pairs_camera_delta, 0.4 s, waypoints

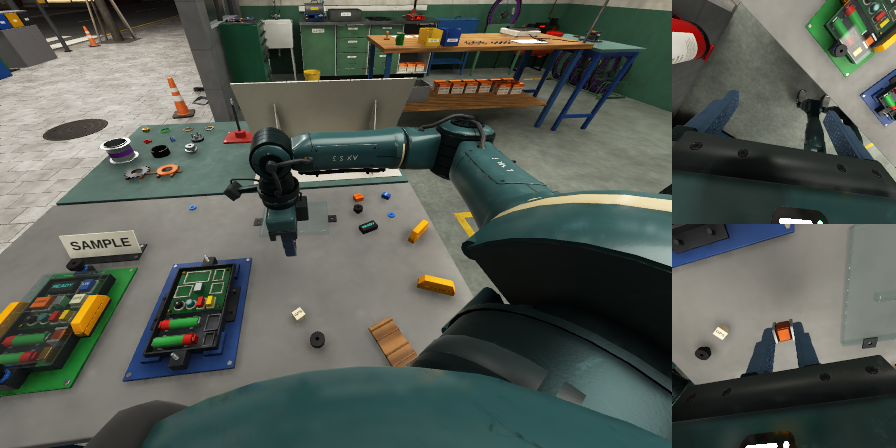R -96 42 524, 1 72 70, -11 -69 71, 25. L -568 184 155, 0 72 69, 80 -41 43, 110. Base. Head -37 44. Camera 478, 0 -72 -69

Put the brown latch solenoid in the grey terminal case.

R: position x=-118 y=+79 z=-79 rotation rx=-0.1 ry=-0.1 rz=+0.1 grip=-25 | L: position x=+0 y=+0 z=+0
